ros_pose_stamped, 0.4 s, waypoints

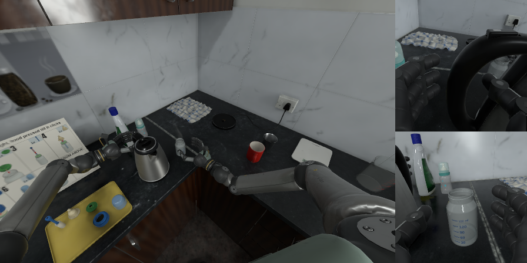R 661 -126 98, 87 49 5, 49 -87 0, 78, tips 0 -49 145, 23 47 147, 0 47 147, -23 47 147. L 743 131 146, 47 -88 -9, -87 -48 8, 55, tips 0 37 145, 23 -35 147, 0 -35 147, -23 -36 147. Base. Head -17 42. Camera 136 -24 692, 71 -22 -67, -29 -96 0
right_pose: {position: {x: 0.6607, y: -0.1263, z: 0.0978}, orientation: {x: -0.666, y: -0.175, z: -0.702, w: 0.185}}
right_gripper: {position: 0.0782}
right_thumb: {thumb_x: 0.0000, thumb_y: -0.0486, thumb_z: 0.1451}
right_index: {index_x: 0.0230, index_y: 0.0472, index_z: 0.1466}
right_middle: {middle_x: 0.0000, middle_y: 0.0473, middle_z: 0.1467}
right_ring: {ring_x: -0.0230, ring_y: 0.0470, ring_z: 0.1467}
left_pose: {position: {x: 0.7433, y: 0.1305, z: 0.1465}, orientation: {x: 0.649, y: -0.351, z: 0.564, w: 0.370}}
left_gripper: {position: 0.0549}
left_thumb: {thumb_x: 0.0000, thumb_y: 0.0372, thumb_z: 0.1450}
left_index: {index_x: 0.0230, index_y: -0.0352, index_z: 0.1466}
left_middle: {middle_x: 0.0000, middle_y: -0.0354, middle_z: 0.1466}
left_ring: {ring_x: -0.0230, ring_y: -0.0360, ring_z: 0.1470}
base: {forward: 0.0000, left: 0.0000, turn_left: 0.000}
head: {pan: -0.295, tilt: 0.734}

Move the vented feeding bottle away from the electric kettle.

right_pose: {position: {x: 0.6707, y: -0.1198, z: 0.0796}, orientation: {x: -0.694, y: -0.181, z: -0.674, w: 0.179}}
right_gripper: {position: 0.0747}
right_thumb: {thumb_x: 0.0000, thumb_y: -0.0478, thumb_z: 0.1451}
right_index: {index_x: 0.0230, index_y: 0.0452, index_z: 0.1466}
right_middle: {middle_x: 0.0000, middle_y: 0.0453, middle_z: 0.1467}
right_ring: {ring_x: -0.0230, ring_y: 0.0460, ring_z: 0.1467}
left_pose: {position: {x: 0.7329, y: 0.1484, z: 0.1449}, orientation: {x: 0.646, y: -0.360, z: 0.568, w: 0.360}}
left_gripper: {position: 0.0556}
left_thumb: {thumb_x: 0.0000, thumb_y: 0.0378, thumb_z: 0.1451}
left_index: {index_x: 0.0230, index_y: -0.0354, index_z: 0.1466}
left_middle: {middle_x: 0.0000, middle_y: -0.0363, middle_z: 0.1466}
left_ring: {ring_x: -0.0230, ring_y: -0.0357, ring_z: 0.1472}
head: {pan: -0.293, tilt: 0.733}
